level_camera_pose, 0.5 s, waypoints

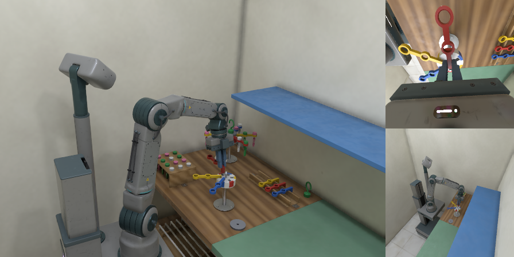R 143 750 1343, 13 97 -20, 85 -1 52, 9. Base. Camera 934, 1 40 92, 100 -3 0
R536687586513597480585499552009 B500500500

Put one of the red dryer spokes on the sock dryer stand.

R536689586514597479585499552000
